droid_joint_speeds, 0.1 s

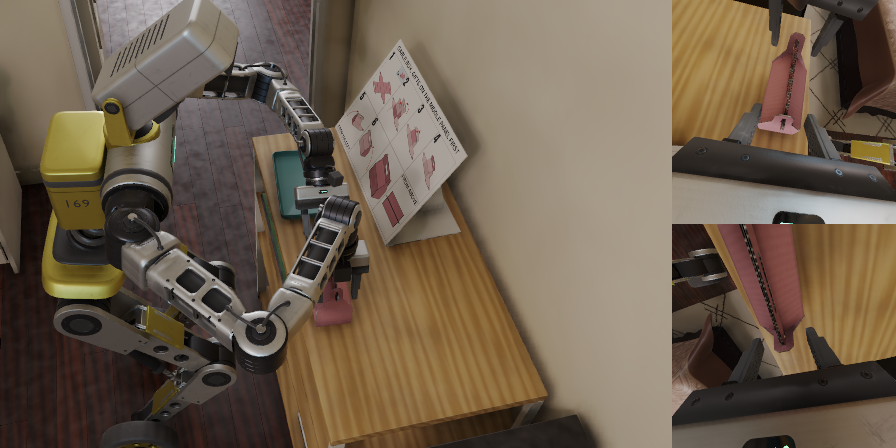R joints 82 47 -79 109 -99 104 -33, 422 -218 115, 1 -15 -99, 100 7 0, 60. L joints 66 25 -72 105 -100 58 -13, 411 -83 117, 5 -71 -70, -100 -7 0, 60. Torso joints 284. Base. Camera 255 -1052 1316, 12 64 -76, 99 -10 6

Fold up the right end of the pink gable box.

[0.01, 0.19, 0.11, 0.03, 0.10, -0.09, -0.15, 0.46, 0.10, 0.09, 0.04, 0.11, 0.07, 0.14, 0.06, 0.46, 0.001, 0.000, 0.000, 0.00]
